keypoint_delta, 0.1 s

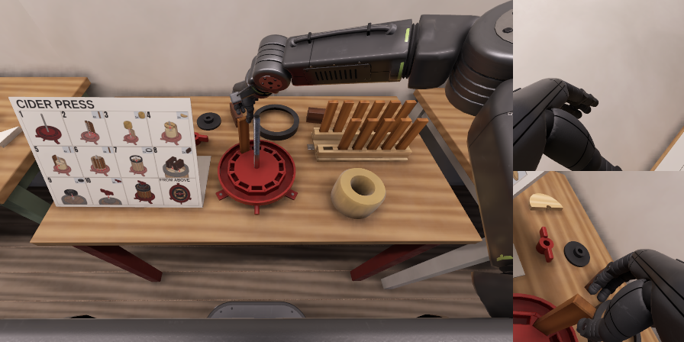R -30 384 452, -1 100 0, -51 0 86, 28, tips 13 19 105, 20 59 105, 5 60 105, -8 34 55, -18 32 50. L -403 166 324, 27 79 56, -34 62 -71, 81, tips 13 10 103, 18 -89 104, 3 -90 105, -11 -90 102, -24 -88 86. Base. Head 0 54. Camera 585, 0 81 58, 100 0 0

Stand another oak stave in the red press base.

R540480516499500494502500505t500500500i500501500m500500500r500499500l500500500 L500500500 B500500500
